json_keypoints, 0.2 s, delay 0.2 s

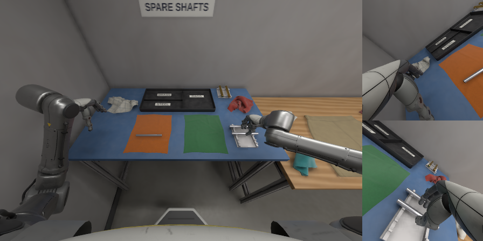R 562 -379 63, 0 1 -100, 100 -1 0, 30, tips 15 28 134, 25 74 135, 6 74 135, -11 74 132. L 535 410 193, 0 0 -100, -100 0 0, 104, tips 9 10 133, 25 -112 135, 6 -113 135, -11 -113 131. Base. Head 0 48. Camera 133 -1 629, 67 0 -75, 0 -100 0
{"right": {"points": [562.3, -379.8, 182.8, 537.1, -379.0, 62.8, 586.9, -379.2, 62.7], "thumb": [14.8, 27.7, 134.4], "index": [24.9, 73.6, 135.2], "middle": [6.2, 73.8, 135.1], "ring": [-11.5, 74.3, 131.7]}, "left": {"points": [535.1, 409.8, 313.1, 473.1, 409.7, 193.2, 596.8, 409.7, 193.0], "thumb": [8.8, 9.9, 133.1], "index": [24.9, -112.5, 134.8], "middle": [6.5, -112.6, 135.3], "ring": [-11.4, -113.1, 131.3]}, "base": [0.0, 0.0, 0.000], "head": [0.001, 0.838]}

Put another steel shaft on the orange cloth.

{"right": {"points": [562.3, -390.7, 155.8, 537.3, -390.1, 35.8, 587.2, -390.5, 35.8], "thumb": [14.3, 27.8, 134.3], "index": [24.9, 73.7, 135.2], "middle": [6.2, 73.9, 135.0]}, "left": {"points": [535.2, 409.9, 313.1, 473.2, 409.8, 193.1, 596.9, 409.8, 193.0]}, "base": [-0.1, 0.1, 0.000]}
